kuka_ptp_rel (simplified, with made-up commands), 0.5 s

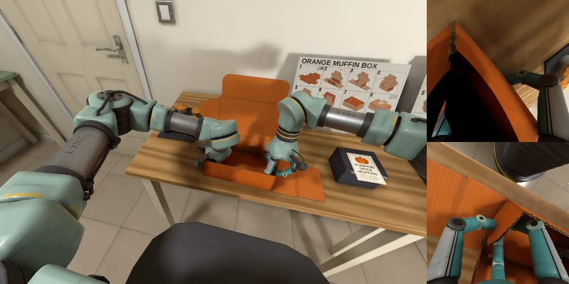R joints 90 23 -98 89 -113 104 125, 489 -94 35, -17 1 -98, 6 100 0, 1, tips 0 -11 132, 5 5 132, -5 4 131. L joints 87 25 -103 106 -157 105 139, 548 126 7, 42 21 -88, 2 97 24, 10, tips 0 23 133, -2 1 128, -12 -7 130. Torso joints 283. Base. Head 14 44. Camera 101 19 523, 70 18 -69, 24 -97 0

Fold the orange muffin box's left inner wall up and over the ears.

R: PTP_REL {A1 -0.06, A2 -0.19, A3 -0.08, A4 -0.58, A5 0.10, A6 0.01, A7 -0.40}
R: GRIP(0.0)
R: SET_thumb({thumb_x 0.0, thumb_y -0.7, thumb_z 1.0})
R: SET_index({index_x -0.1, index_y 0.0, index_z -1.0})
L: PTP_REL {A1 -1.04, A2 -0.05, A3 -0.04, A4 -1.02, A5 -0.44, A6 -0.90, A7 -0.08}
L: GRIP(0.0)
L: SET_thumb({thumb_x 0.0, thumb_y 1.0, thumb_z 0.8})
L: SET_middle({middle_x -0.3, middle_y -1.0, middle_z -0.5})
